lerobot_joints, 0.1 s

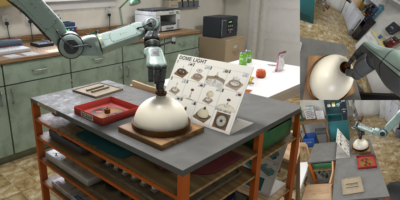R joints 3 31 75 -40 -109 89, 647 -157 199, 0 -2 -100, -24 -97 2, 9, tips 17 36 148, 21 74 150, 8 54 75, -14 51 68. Torso joints 836. Base. Camera 147 -1456 606, 32 90 -31, 94 -34 -1
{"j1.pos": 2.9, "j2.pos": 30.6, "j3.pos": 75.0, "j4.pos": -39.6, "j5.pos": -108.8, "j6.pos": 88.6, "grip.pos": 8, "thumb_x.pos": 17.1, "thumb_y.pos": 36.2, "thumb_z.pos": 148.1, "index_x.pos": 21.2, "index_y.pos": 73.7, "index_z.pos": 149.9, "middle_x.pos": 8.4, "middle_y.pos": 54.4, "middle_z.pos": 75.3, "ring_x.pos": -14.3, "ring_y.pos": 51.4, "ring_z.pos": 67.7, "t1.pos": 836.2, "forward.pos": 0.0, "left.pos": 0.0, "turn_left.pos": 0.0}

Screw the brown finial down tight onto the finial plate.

{"j1.pos": 3.0, "j2.pos": 30.8, "j3.pos": 74.9, "j4.pos": -39.3, "j5.pos": -108.6, "j6.pos": 88.5, "grip.pos": 8, "thumb_x.pos": 17.1, "thumb_y.pos": 35.2, "thumb_z.pos": 148.1, "index_x.pos": 21.3, "index_y.pos": 74.2, "index_z.pos": 149.6, "middle_x.pos": 8.4, "middle_y.pos": 54.5, "middle_z.pos": 75.3, "ring_x.pos": -14.3, "ring_y.pos": 51.4, "ring_z.pos": 67.6, "t1.pos": 836.2, "forward.pos": 0.0, "left.pos": 0.0, "turn_left.pos": 0.0}
